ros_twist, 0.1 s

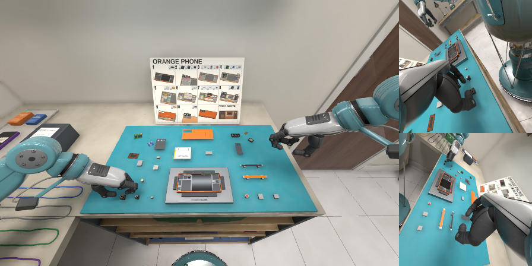R 400 -246 151, 0 0 -100, 42 91 0, 13, tips 17 27 106, 17 67 108, 6 43 74. L 326 238 34, -8 -2 -100, -17 99 0, 12, tips 18 -27 106, 18 -67 108, 6 -43 75. Base. Head 0 46. Camera 167 0 467, 70 0 -72, 0 -100 0

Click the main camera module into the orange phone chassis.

right_twist: {linear: {x: 0.000, y: 0.000, z: 0.000}, angular: {x: 0.00, y: 0.00, z: 0.00}}
right_gripper: {position: 0.013}
right_thumb: {thumb_x: 0.000, thumb_y: 0.000, thumb_z: 0.000}
right_index: {index_x: 0.000, index_y: 0.000, index_z: 0.000}
right_middle: {middle_x: 0.000, middle_y: 0.000, middle_z: 0.000}
left_twist: {linear: {x: 0.000, y: 0.000, z: 0.000}, angular: {x: 0.00, y: 0.00, z: 0.00}}
left_gripper: {position: 0.013}
left_thumb: {thumb_x: 0.000, thumb_y: 0.000, thumb_z: 0.000}
left_index: {index_x: 0.000, index_y: 0.000, index_z: 0.000}
left_middle: {middle_x: 0.000, middle_y: 0.000, middle_z: 0.000}
cmd_vel: {linear: {x: 0.000, y: 0.000}, angular: {z: 0.00}}
head: {pan: 0.00, tilt: 0.00}
